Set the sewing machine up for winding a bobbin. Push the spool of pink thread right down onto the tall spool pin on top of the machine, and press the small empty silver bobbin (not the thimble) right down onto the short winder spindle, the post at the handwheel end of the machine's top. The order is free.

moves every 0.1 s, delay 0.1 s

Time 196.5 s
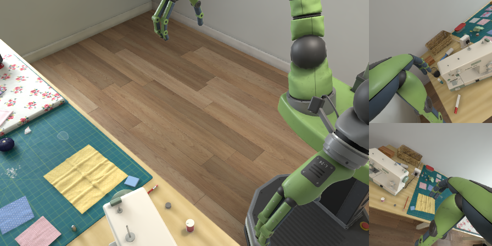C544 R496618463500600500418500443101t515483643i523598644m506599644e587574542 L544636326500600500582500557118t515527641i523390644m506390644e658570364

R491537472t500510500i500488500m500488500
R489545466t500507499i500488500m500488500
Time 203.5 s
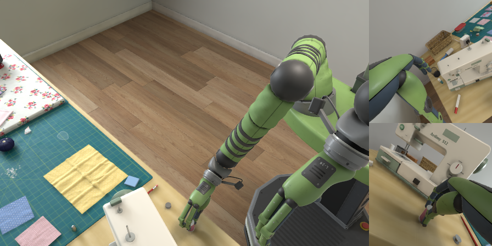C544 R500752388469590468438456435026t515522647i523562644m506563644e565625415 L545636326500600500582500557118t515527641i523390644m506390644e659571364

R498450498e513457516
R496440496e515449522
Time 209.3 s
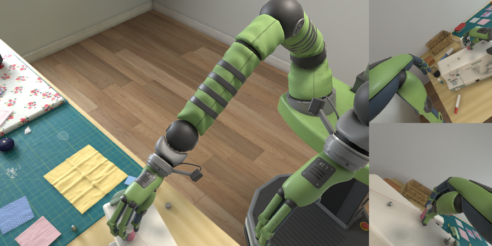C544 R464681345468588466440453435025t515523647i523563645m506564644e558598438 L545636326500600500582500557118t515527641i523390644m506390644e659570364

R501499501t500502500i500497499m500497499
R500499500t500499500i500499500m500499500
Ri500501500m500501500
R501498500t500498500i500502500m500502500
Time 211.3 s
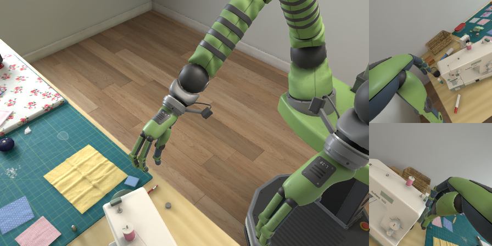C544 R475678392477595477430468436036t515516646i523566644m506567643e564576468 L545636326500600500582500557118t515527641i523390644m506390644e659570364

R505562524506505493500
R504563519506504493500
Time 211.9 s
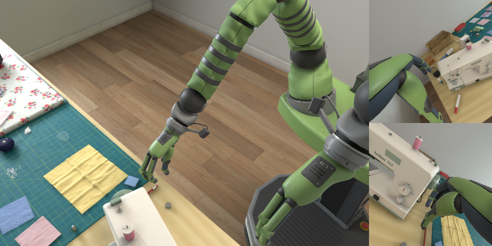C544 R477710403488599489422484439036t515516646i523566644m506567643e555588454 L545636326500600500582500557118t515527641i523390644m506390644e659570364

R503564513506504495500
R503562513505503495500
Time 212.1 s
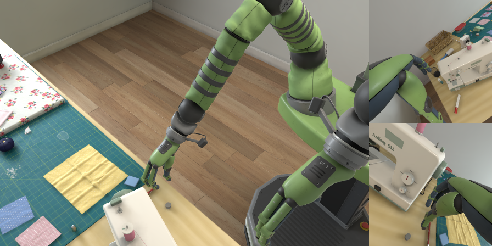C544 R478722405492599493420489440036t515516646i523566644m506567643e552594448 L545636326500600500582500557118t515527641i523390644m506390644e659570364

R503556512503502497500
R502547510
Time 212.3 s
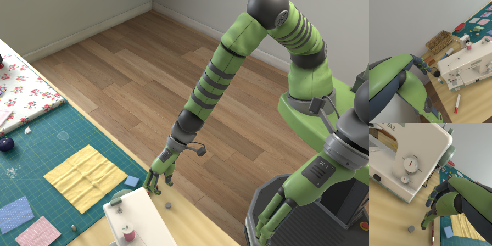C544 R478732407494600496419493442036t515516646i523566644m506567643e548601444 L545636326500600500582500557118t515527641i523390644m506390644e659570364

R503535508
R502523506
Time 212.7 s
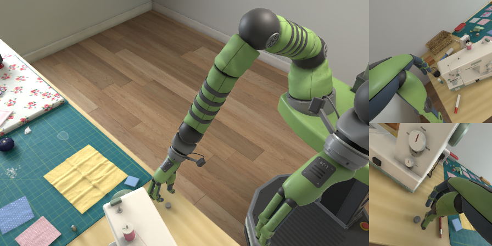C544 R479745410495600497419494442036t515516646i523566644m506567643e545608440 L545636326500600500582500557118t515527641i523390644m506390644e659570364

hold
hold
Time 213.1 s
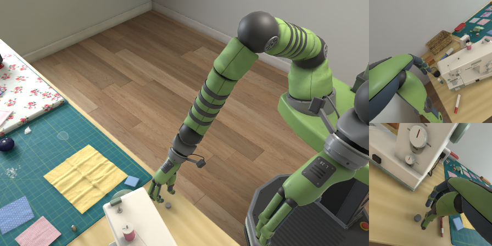C544 R479745410495600497419494442035t515516646i523566644m506567643e545608440 L545636326500600500582500557118t515527641i523390644m506390644e659570364

R503518497t500506501i499497500m500499500
R503524497t500501500i499500500e497523484
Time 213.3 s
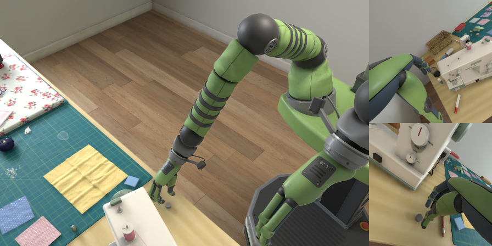C544 R479748410495600497419494442032t515518647i523565644m506566643e545610438 L545636326500600500582500557118t515527641i523390644m506390644e659570364

R502525497t500504501i500498500m500499500e497524484
R502522499t500499499m500498500e497522487
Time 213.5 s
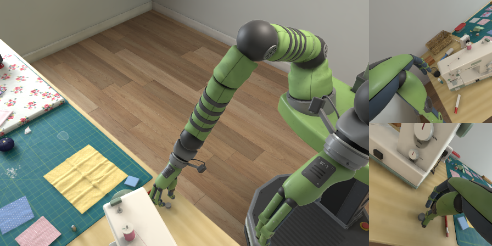C544 R480753409495600497419494442030t515520647i523564644m506566643e544615435 L545636326500600500582500557118t515527641i523390644m506390644e659570364

R501516500t500501500m501500500
R501510501t500504500i500497499m500499500
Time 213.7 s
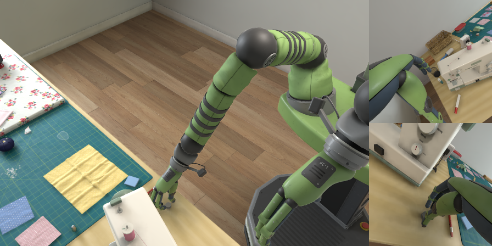C544 R480756409495600497419494442029t515520647i523563644m506564643e544617433 L545636326500600500582500557118t515527641i523390644m506390644e659570364

R500505500t500499500i500500501m500499500
Ri500501500m500498500
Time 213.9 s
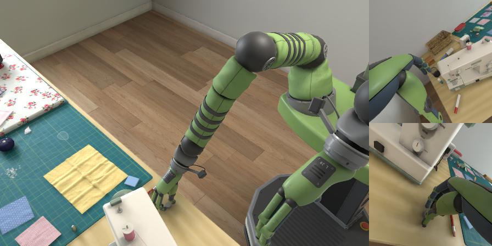C544 R480757409495600497419494442027t515521647i523562644m506564643e544619433 L545636326500600500582500557118t515527641i523390644m506390644e659570364

hold
Rt500502500i500497500m500498501
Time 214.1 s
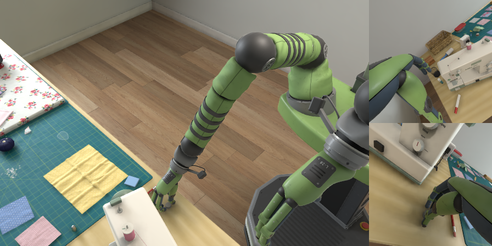C544 R480757409495600497419494442028t515520647i523563644m506563643e544619433 L545636326500600500582500557118t515527641i523390644m506390644e659570364

Rt500504500i500495500m500495500
R501500501
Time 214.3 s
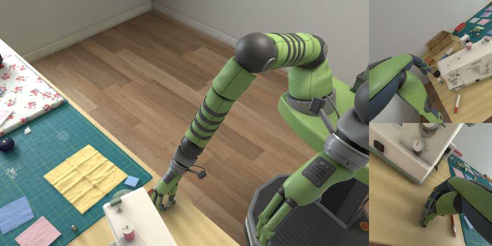C544 R480757409495600497419494442025t515521647i523560644m506562644e544619433 L545636326500600500582500557118t515527641i523390644m506390644e659570364

Rt500504500i500495500m500494500
Rt500504500i500495500m500495500
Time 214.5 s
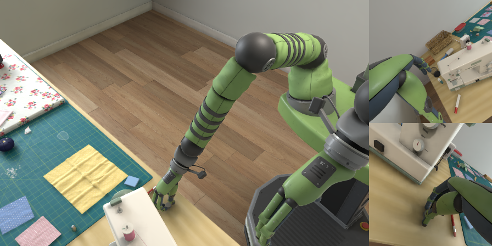C544 R480758409495600497419494442020t515523647i523558644m506558644e544619433 L545636326500600500582500557118t515527641i523390644m506390644e659570364

Rt500504500i500495500m500495500
Rt500501500i500499500m500499500
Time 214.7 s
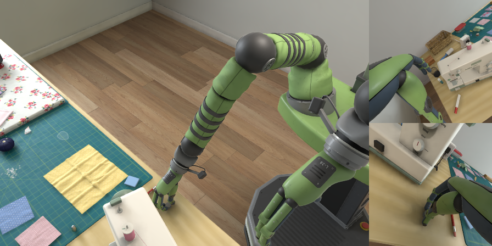C544 R480758409495600497419494442017t515523647i523555644m506556644e544619433 L545636326500600500582500557118t515527641i523390644m506390644e659570364

Rt500504500i499498499m500499499
Rt501509501i499496498m500499499
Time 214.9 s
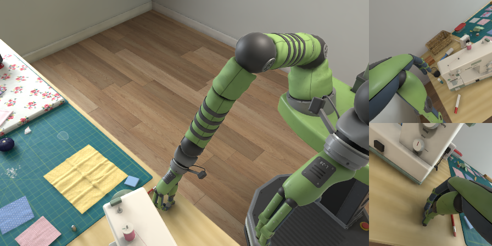C544 R480758409495600497419494442018t515523647i523556644m506556644e544619433 L545636326500600500582500557118t515527641i523390644m506390644e659570364

Rm500498499
Rt501510500i499495498m500497499
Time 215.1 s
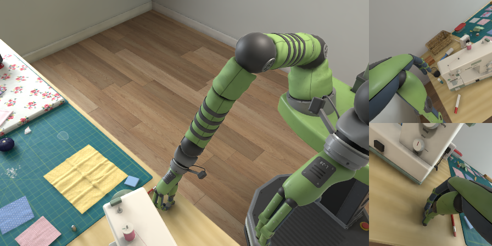C544 R480758409495600497419494442016t515524647i523555644m506556644e544619433 L545636326500600500582500557118t515527641i523390644m506390644e659570364

hold
Rt501508500
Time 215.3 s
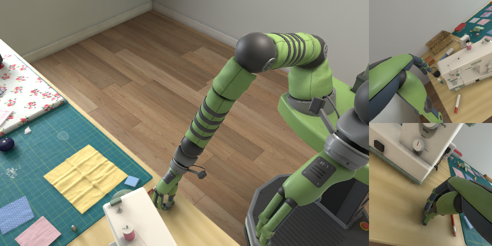C544 R480758409495600497419494442016t515525647i523555644m506556644e544619433 L545636326500600500582500557118t515527641i523390644m506390644e659570364

hold
hold
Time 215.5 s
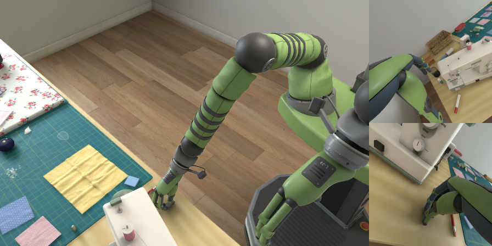C544 R480758409495600497419494442016t515525647i523555644m506555644e544619433 L545636326500600500582500557118t515527641i523390644m506390644e659570364

hold
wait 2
R500495501
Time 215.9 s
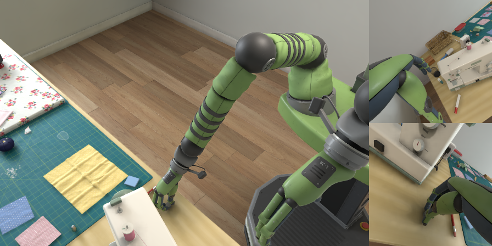C544 R480758409495600497419494442016t515525647i523555644m506555644e544619433 L545636326500600500582500557118t515527641i523390644m506390644e659570364

R501489501
R500477500
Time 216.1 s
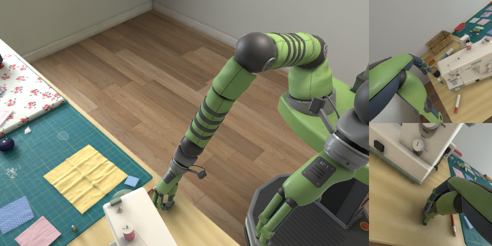C544 R480756409495600497419494442015t515525647i523555644m506556644e544618433 L545636326500600500582500557118t515527641i523390644m506390644e659570364

R500465499
R499451497
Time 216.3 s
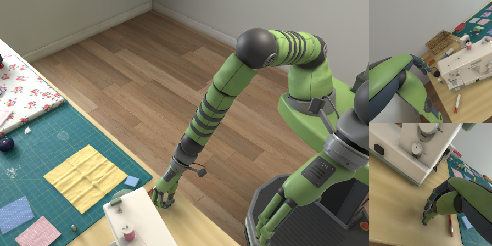C544 R480752409495600497419494442015t515525647i523555644m506556644e545614435 L545636326500600500582500557118t515527641i523390644m506390644e659570364

R498442495500499500500
R497436493500498500500
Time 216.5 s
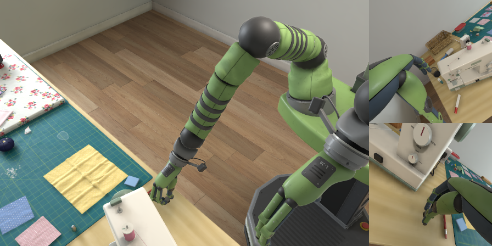C544 R479743408495600496419494442015t515525647i523555644m506556644e547606440 L545636326500600500582500557118t515527641i523390644m506390644e659570364

R496434493500498500500
R496433492500498500500
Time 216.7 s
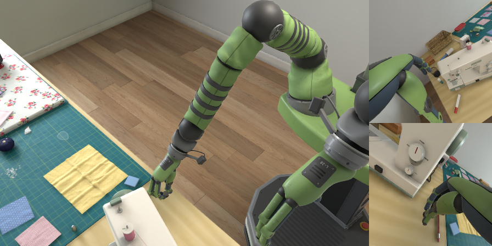C544 R479732406495600496420494441015t515525647i523555644m506556644e549598446 L545636326500600500582500557118t515527641i523390644m506390644e659570364

R496432491500498500500
R496432491500497500500
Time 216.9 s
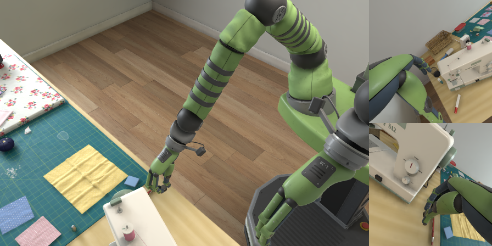C544 R478720405495600496420494440015t515525647i523555644m506556644e551592453 L545636326500600500582500557118t515527641i523390644m506390644e659570364

R495432491
R495432491500497500500
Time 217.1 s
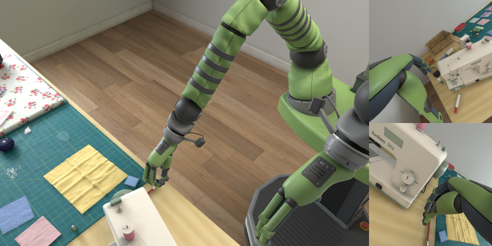C544 R477709403495600496421494439015t515525647i523555644m506556644e552586461 L545636326500600500582500557118t515527641i523390644m506390644e659570364

R494433489
R492434486500498499500e496488542
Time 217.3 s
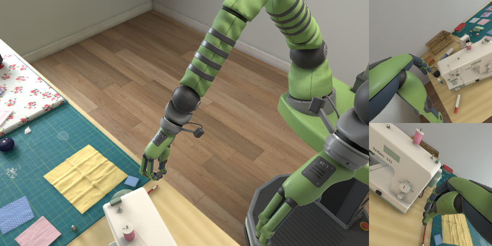C544 R476698401495600496422494438015t515525647i523555644m506556644e553582469 L545636326500600500582500557118t515527641i523390644m506390644e659570364

R490436481500498499500e493495533
R485441473500498500500e489502519
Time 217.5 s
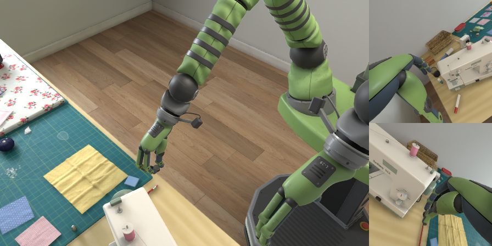C544 R474687398495600497423494437015t515525647i523555644m506556644e552581475 L545636326500600500582500557118t515527641i523390644m506390644e659570364

R481448465499498500500e486509502
R477460456499497500500
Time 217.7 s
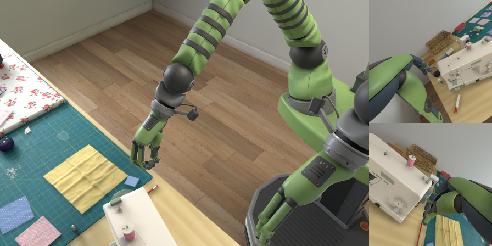C544 R471678393495600496424494436015t515525647i523555644m506556644e550582477 L545636326500600500582500557118t515527641i523390644m506390644e659570364

R473473450
R471488446500498500500
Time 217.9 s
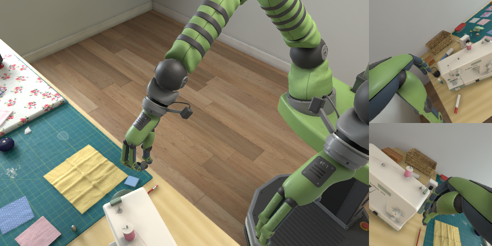C544 R467672385496600496425494435015t515525647i523555644m506556644e546586473 L545636326500600500582500557118t515527641i523390644m506390644e659570364

R471498445500498500500
R474504451
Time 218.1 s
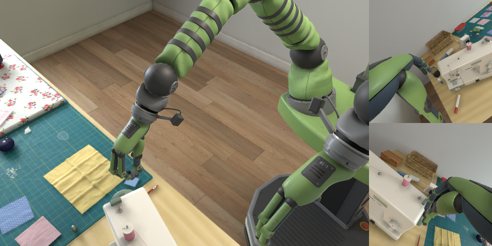C544 R461671375496600497425495434015t515525647i523555644m506556644e542592466 L545636326500600500582500557118t515527641i523390644m506390644e659570364

R478506459
R484505470499500501500
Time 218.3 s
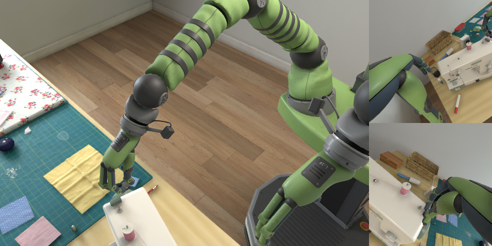C544 R457672368496600497426495433015t515525647i523555644m506556644e538599459 L545636326500600500582500557118t515527641i523390644m506390644e659570364

R490504480
R495501489
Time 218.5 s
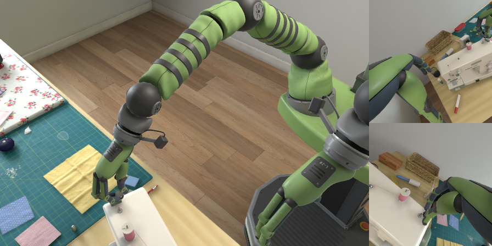C544 R455673363496600496426495433015t515525647i523555644m506556644e537604455 L545636326500600500582500557118t515527641i523390644m506390644e659570364

hold
hold
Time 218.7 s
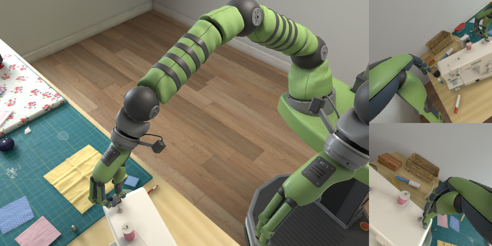C544 R454674362496600496426494433015t515525647i523555644m506556644e537605454 L545636326500600500582500557118t515527641i523390644m506390644e659570364

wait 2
R501502501
R501505501
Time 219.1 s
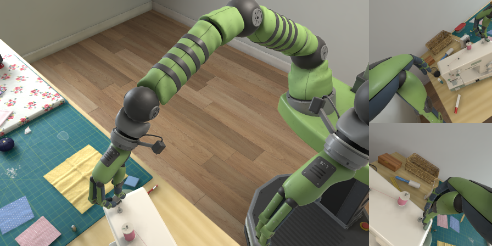C544 R454674362496600496426494433015t515525647i523555644m506556644e537605454 L545636326500600500582500557118t515527641i523390644m506390644e659570364

R501511501
R501515501
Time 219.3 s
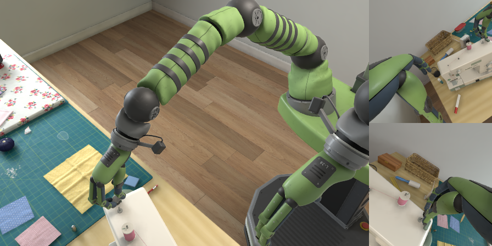C544 R454675362496600496426494433015t515525647i523555644m506556644e536605454 L545636326500600500582500557118t515527641i523390644m506390644e659570364

R501518501
R501519501
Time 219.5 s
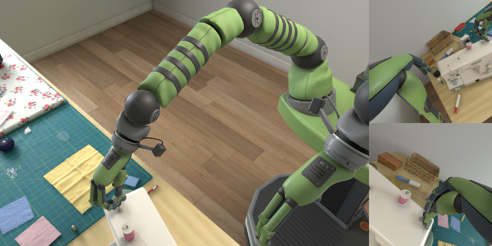C544 R454678362496600496426494433015t515525647i523555644m506556644e536606454 L545636326500600500582500557118t515527641i523390644m506390644e659570364

R501516502
R501513502
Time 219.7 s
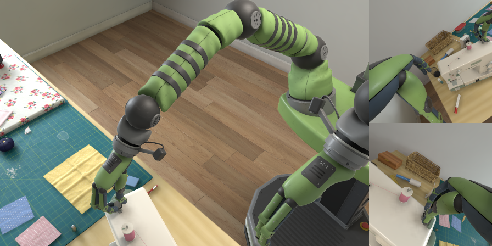C544 R454682362496600496426494433015t515525647i523555644m506556644e536607453 L545636326500600500582500557118t515527641i523390644m506390644e659570364

R501510502
R500508501
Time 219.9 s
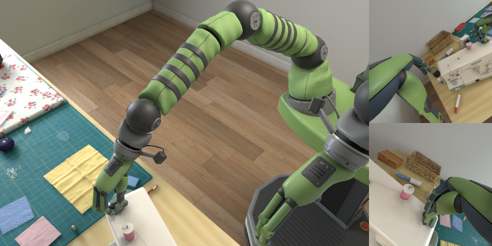C544 R454683362496600496426494433015t515525647i523555644m506556644e536607453 L545636326500600500582500557118t515527641i523390644m506390644e659570364

R500507501
R501506501
